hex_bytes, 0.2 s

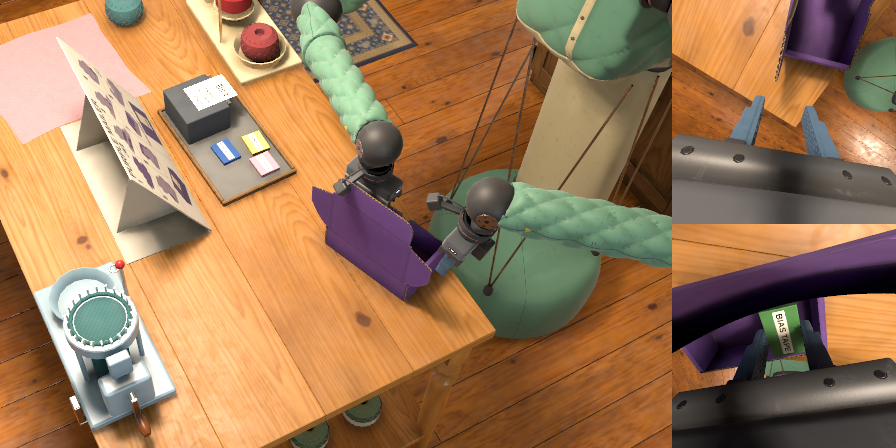R 168 1530 1142, 0 100 1, -77 0 64, 38. L 308 1427 953, -16 98 9, 64 4 76, 45. Base. Camera 1641, 5 81 58, 100 -6 0

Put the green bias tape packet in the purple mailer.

82B55A840801804810BEC80080080080080080097A800800800
